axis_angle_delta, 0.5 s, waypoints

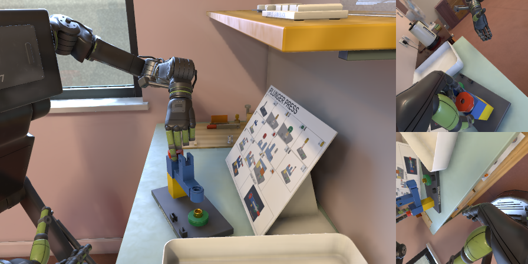R 402 -178 102, -37 91 17, 34 30 -89, 96, tips 15 -12 123, 21 106 124, 4 106 125, -13 107 122, -28 104 102. L 471 144 150, 0 1 -100, -40 91 1, 32, tips 15 -14 124, 15 -79 125, 6 -44 73, -9 -39 63, -22 -39 57. Base. Camera 859 -511 504, -41 83 -37, 90 43 -3

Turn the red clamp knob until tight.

right position: 0.0 0.0 0.0
left position: 0.0 -0.1 0.0; rotation: 0.00 -0.01 1.00 53.5; gripper: 2.5; thumb: 0.0 -0.5 0.0; index: 0.0 0.5 0.0; middle: 0.0 0.0 0.1; ring: -0.1 -0.1 0.3; little: 0.0 0.0 0.1
base: 0.0 0.0 0.0
